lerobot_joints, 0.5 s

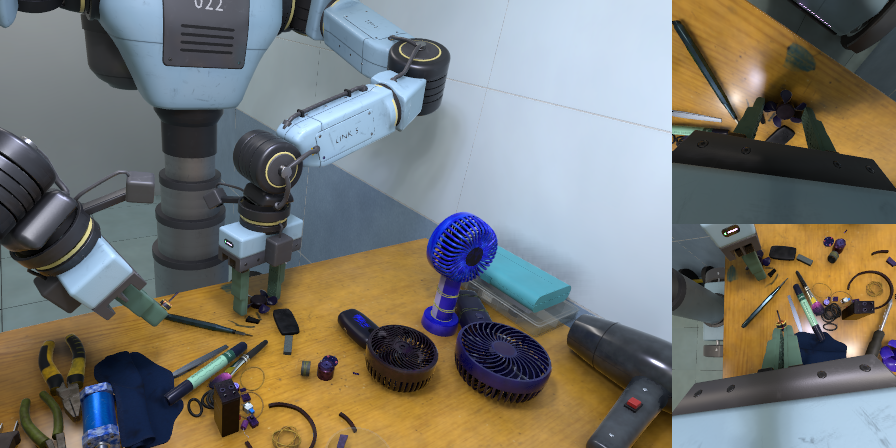R joints 58 50 -72 91 -78 68 -69, 444 -183 83, -10 56 -82, 98 18 0, 3. L joints 76 8 -107 90 76 -70 101, 380 -22 16, 0 -2 -100, -27 96 -2, 53. Torso joints 235. Camera 885 -271 405, -73 54 -42, 55 83 12
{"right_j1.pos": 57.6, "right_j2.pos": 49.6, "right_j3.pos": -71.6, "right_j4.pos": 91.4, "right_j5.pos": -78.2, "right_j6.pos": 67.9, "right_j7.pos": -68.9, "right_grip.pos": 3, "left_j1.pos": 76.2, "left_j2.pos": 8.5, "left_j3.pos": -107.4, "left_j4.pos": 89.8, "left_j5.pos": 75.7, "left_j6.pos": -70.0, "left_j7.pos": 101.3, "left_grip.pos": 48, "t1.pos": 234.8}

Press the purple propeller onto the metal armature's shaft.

{"right_j1.pos": 57.4, "right_j2.pos": 49.2, "right_j3.pos": -71.4, "right_j4.pos": 91.0, "right_j5.pos": -77.8, "right_j6.pos": 67.9, "right_j7.pos": -69.0, "right_grip.pos": 0, "left_j1.pos": 75.2, "left_j2.pos": 15.7, "left_j3.pos": -100.6, "left_j4.pos": 93.6, "left_j5.pos": 78.5, "left_j6.pos": -65.3, "left_j7.pos": 107.9, "left_grip.pos": 39, "t1.pos": 234.9}
